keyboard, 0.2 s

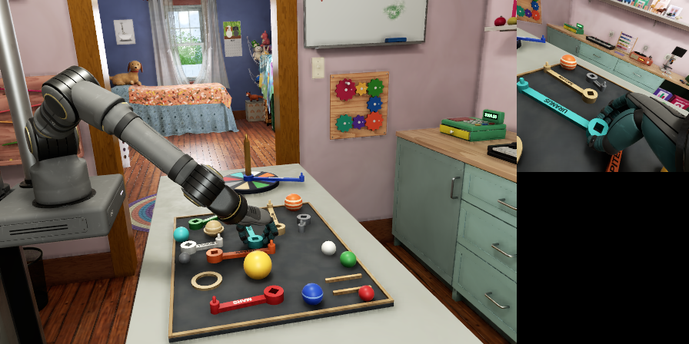R -26 396 798, -8 91 41, 98 0 20, 27, tips 13 19 104, 18 58 105, 3 59 105. Base. Camera 421, -1 29 96, 100 5 0

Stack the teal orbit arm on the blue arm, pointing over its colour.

> a1 r17 w13 x15
